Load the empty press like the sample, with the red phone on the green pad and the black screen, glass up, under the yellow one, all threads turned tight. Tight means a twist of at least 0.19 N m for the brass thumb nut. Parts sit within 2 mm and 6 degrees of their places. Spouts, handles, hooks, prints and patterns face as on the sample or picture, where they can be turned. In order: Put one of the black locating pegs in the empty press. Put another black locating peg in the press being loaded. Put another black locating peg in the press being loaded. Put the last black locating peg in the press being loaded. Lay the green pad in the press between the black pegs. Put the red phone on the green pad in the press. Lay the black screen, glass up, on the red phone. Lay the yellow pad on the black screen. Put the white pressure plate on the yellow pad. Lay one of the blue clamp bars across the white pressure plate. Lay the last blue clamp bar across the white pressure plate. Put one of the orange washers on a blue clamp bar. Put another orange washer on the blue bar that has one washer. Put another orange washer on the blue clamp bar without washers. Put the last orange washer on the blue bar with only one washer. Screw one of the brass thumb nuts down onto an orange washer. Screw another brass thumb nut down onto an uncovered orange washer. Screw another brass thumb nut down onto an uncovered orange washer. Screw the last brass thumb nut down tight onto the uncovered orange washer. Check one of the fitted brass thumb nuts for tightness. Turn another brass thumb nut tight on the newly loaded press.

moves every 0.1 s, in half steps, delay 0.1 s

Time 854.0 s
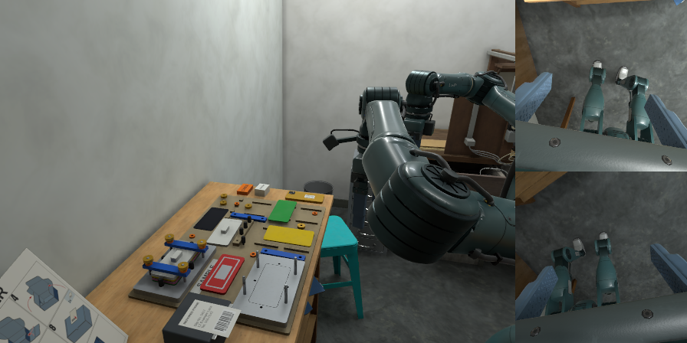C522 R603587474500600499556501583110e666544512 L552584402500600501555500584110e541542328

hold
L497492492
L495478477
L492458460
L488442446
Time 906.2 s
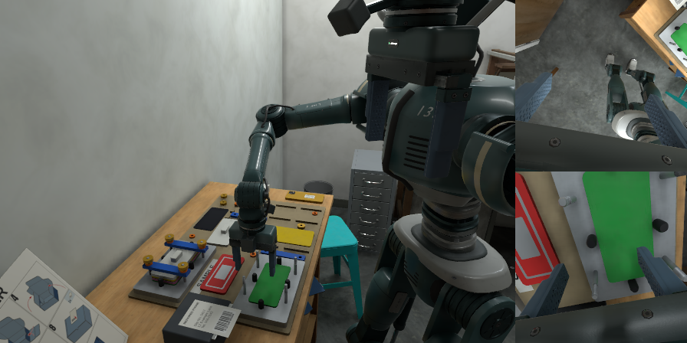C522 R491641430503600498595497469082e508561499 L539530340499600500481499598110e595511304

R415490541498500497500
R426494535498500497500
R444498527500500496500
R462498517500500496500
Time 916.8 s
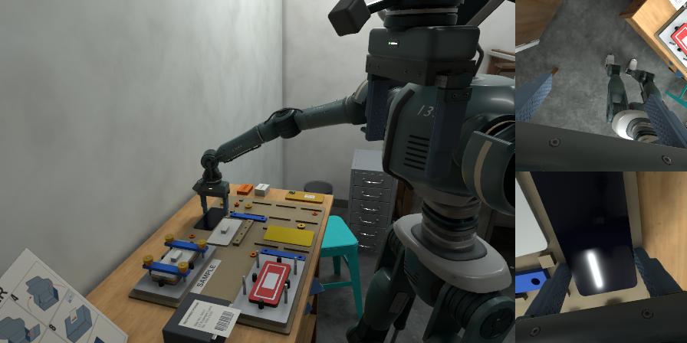C522 R454657532500600500405500531074e521570526 L539530340499600500481499598110e595510304

R501492497
R502474495500498500500
R506462483500490500500
R517460465500476500500
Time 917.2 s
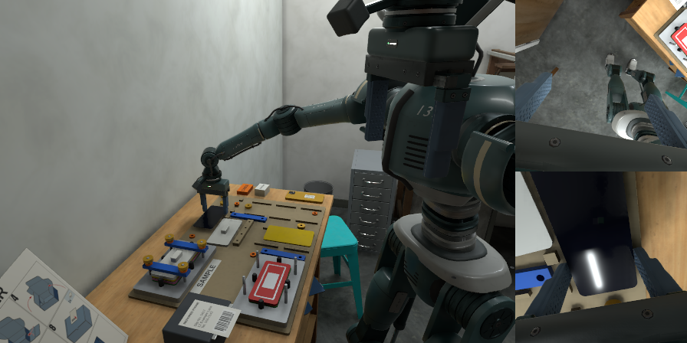C522 R454653531500600500404500530074e522568527 L539530340499600500481499598110e595510304

R523464448500460500500
R529468433500444500500
R531472425499436498500
R533476421501434497500
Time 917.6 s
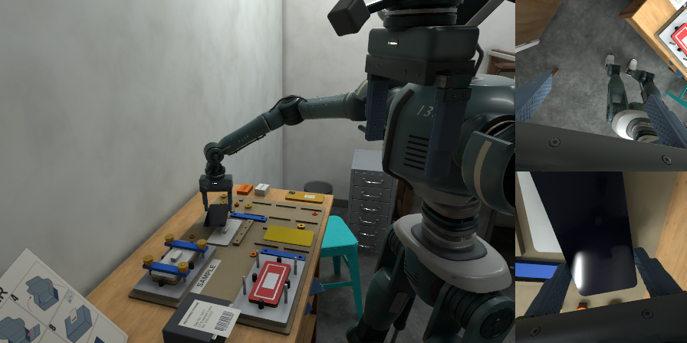C522 R459646519499600500400499496074e526561535 L539530340499600500481499598110e595510304

R533480421499434498500
R533482421499434498500
R532482422500434500500
R533482421500432500500
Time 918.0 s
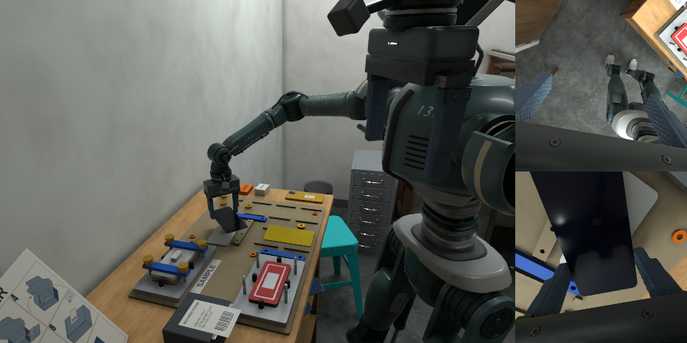C522 R466641502500600501414500449074e527558536 L539530340499600500481499598110e595510304

R533484421499434498500e486488487
R532486419499434498500
R534488418500434500500
R535488420500434500500
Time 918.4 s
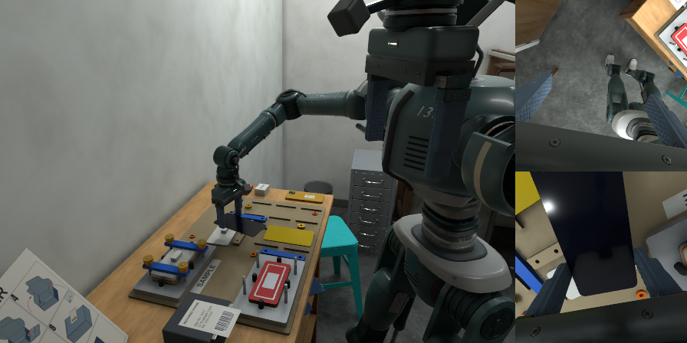C522 R473638485499600501449500414074e524556534 L539530340499600500481499598110e595511304

R535488420499434498500
R533488421499434498500
R532490419500434500500
R532492419498434501500
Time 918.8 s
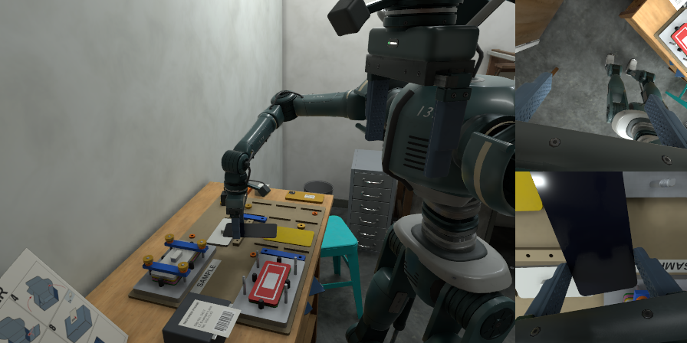C522 R481635467499600500497500400074e520556528 L539530340499600500481499598110e595511304

R532494419499434498500
R534494418499434498500e471496450
R534496418499434498500e472492447
R535498420500434500500
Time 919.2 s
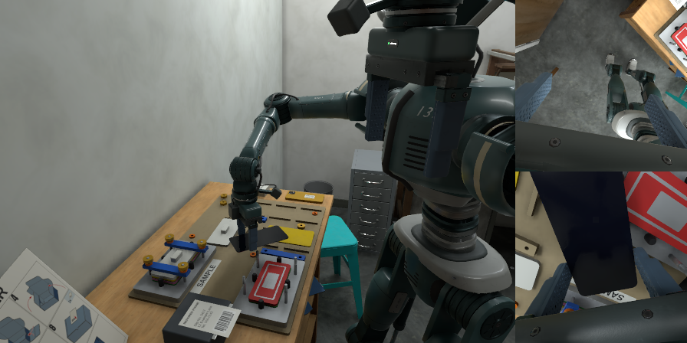C522 R488634450499600499545500411074e514556519 L539530340499600500481500598110e595511304

R534498418500434500500
R535502420499434498500
R531506425497436499500
R528512431498442501500
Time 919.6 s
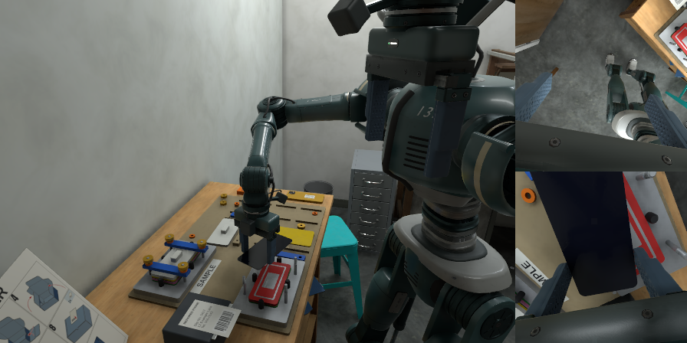C522 R496634433500600499582499443074e509556505 L539530340499600500481499598110e595511304

R524522445500456500500
R518534462500474500500
R509540479500488500500
R502540492
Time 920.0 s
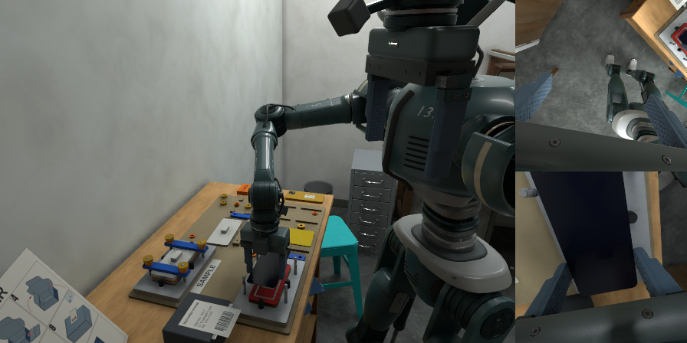C522 R500641422500600499595499469074e507561493 L539530340499600500481499598110e595511304

R501530497
R500514500
hold
hold
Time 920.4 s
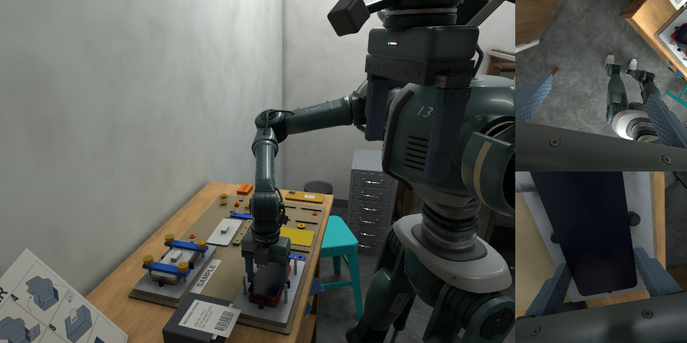C522 R500645421500600499595499469074e507563492 L539530340499600500481499598110e595511304

R501512502
R500524500499500498500
R500526500
R500522500
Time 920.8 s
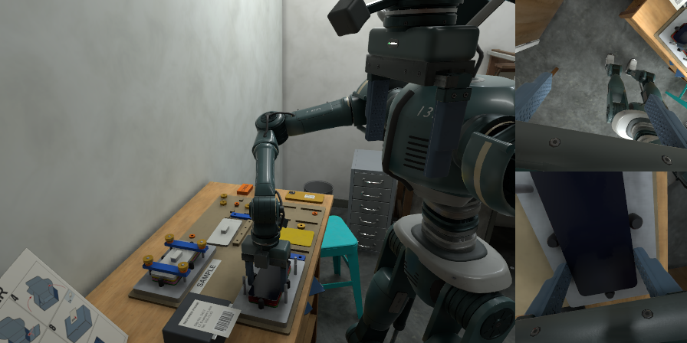C522 R500648422501600498595499469074e507565492 L539530340499600500481499598110e595511304

R500514500
R500504500
hold
hold
R501502502500500500508
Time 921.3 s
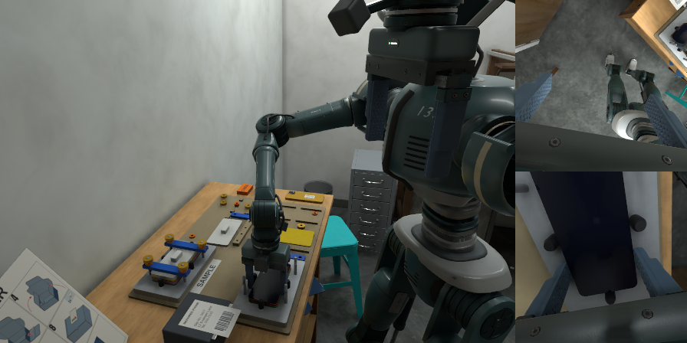C522 R500650422501600499595499469074e508566491 L539530340499600500481499598110e595511304

hold
hold
hold
R499488498
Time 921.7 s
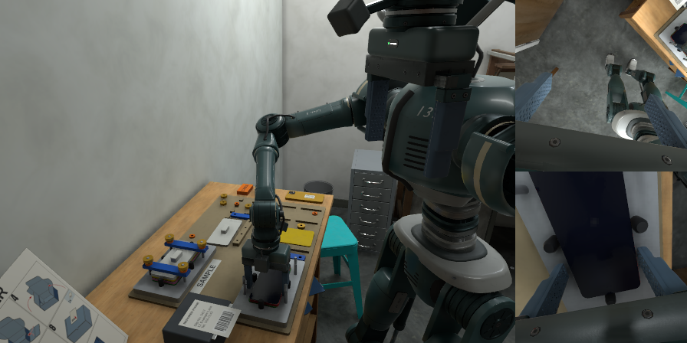C522 R500650422501600499595499469082e508567491 L539530340499600500481499598110e595511304

R499466498
R499446503
R499438507500502500500
R503444521500510500500
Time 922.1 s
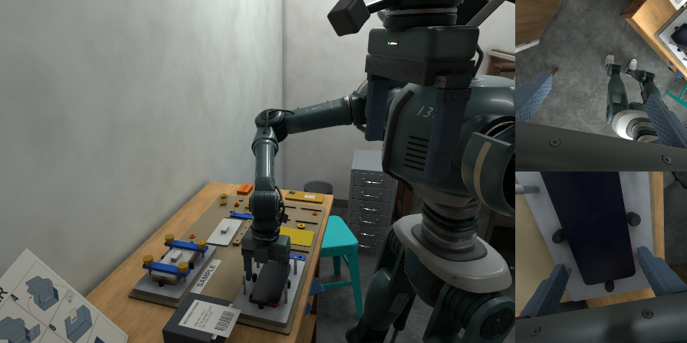C522 R500641422501600498595499468082e507561494 L539530340499600500481499598110e595511304

R508462546501522502500e503470546
R515482574501540502500e513478571
R519492598502558503500
R520498608505570504500
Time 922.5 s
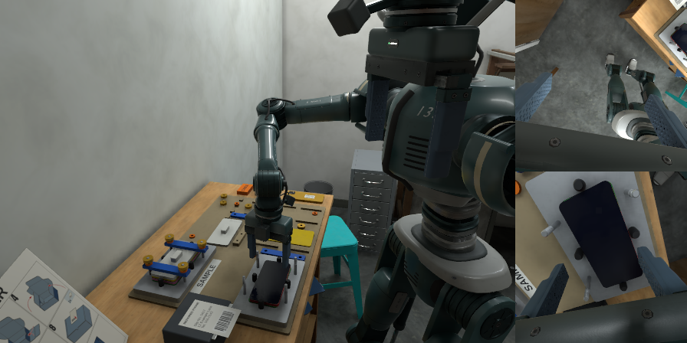C522 R502635434499600499586500448082e508557503 L539530340499600500481499598110e595511304

R521502610505572502500
R521504610505574502500
R522506612505574502500
R523508613507574501500e560492585
